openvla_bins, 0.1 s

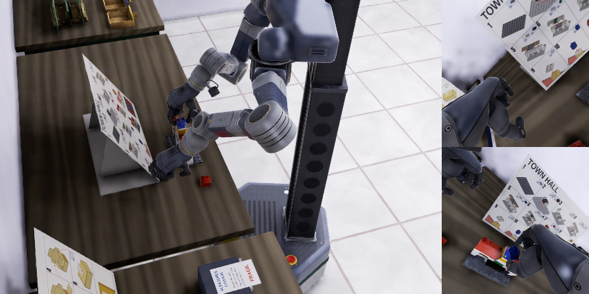R -131 -85 1699, -2 72 69, -96 19 -23, 19, tips 15 23 124, 15 70 125, 7 45 63, -10 43 56, -22 41 51. L -152 91 1557, -1 72 69, 99 -8 10, 34, tips 15 -13 110, 15 -81 111, 6 -43 74, -10 -40 66, -21 -39 60. Base. Camera 1243, 1 -72 -69

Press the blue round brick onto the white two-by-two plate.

128 124 125 128 128 128 97 128 121 128 128 135 128 128 128 130 128 129 130 128 126 130 128 128 128 128 128 128 93 128 128 128 128 128 128 128 128 128 128 128 128 128 128 128 128 128 128
